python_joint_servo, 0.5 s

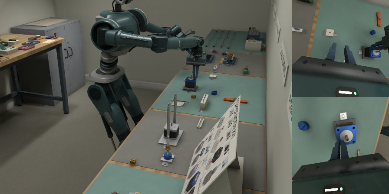R joints 87 5 -96 68 -90 83 149, 511 20 80, 0 0 -100, -100 -8 0, 5. L joints 47 54 -51 132 -143 85 57, 473 198 148, 67 -6 -74, -10 -100 0, 26. Torso joints 419. Base. Camera 820 -1769 714, -30 87 -40, 94 33 0
right.servo_j([1.520, 0.091, -1.675, 1.195, -1.579, 1.451, 2.597])
right.gripper.move(0.005)
left.servo_j([0.825, 0.935, -0.886, 2.297, -2.497, 1.485, 0.998])
left.gripper.move(0.026)
torso.move(0.419)
base.move(0.000, 0.000, 0.000)

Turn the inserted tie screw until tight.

right.servo_j([1.520, 0.091, -1.672, 1.195, -1.580, 1.454, 2.900])
right.gripper.move(0.020)
